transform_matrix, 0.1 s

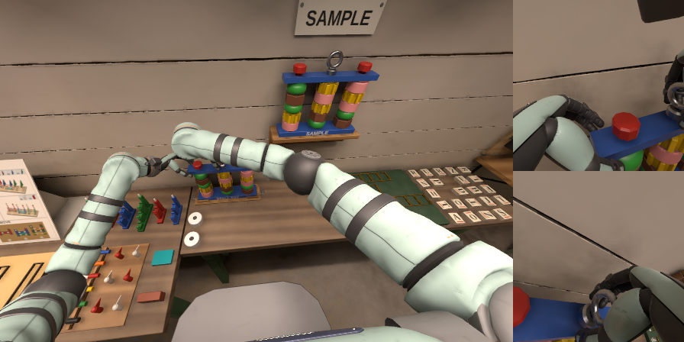R 537 70 198, 4 -3 -100, 79 -62 5, 36, tips 11 13 105, 21 62 105, 5 62 105. L 536 186 179, 0 -70 -72, -100 0 0, 46, tips 13 -10 105, 18 -69 105, 4 -69 105. Base. Head -6 46. Camera 90 -6 633, 67 -7 -74, -10 -99 0
right matrix: 0.617 0.786 0.039 0.537 0.787 -0.616 -0.027 0.070 0.003 0.047 -0.999 0.198; gripper: 0.036; thumb: 0.011 0.013 0.105; index: 0.021 0.062 0.105; middle: 0.005 0.062 0.105
left matrix: -0.002 -1.000 -0.003 0.536 -0.716 0.004 -0.698 0.186 0.698 0.001 -0.716 0.179; gripper: 0.046; thumb: 0.013 -0.010 0.105; index: 0.018 -0.069 0.105; middle: 0.004 -0.069 0.105
base: 0.000 0.000 0.000
head: -0.101 0.798

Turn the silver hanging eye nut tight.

right gripper: 0.040; thumb: 0.013 0.012 0.104; index: 0.020 0.065 0.105; middle: 0.005 0.065 0.105
left middle: 0.003 -0.068 0.105
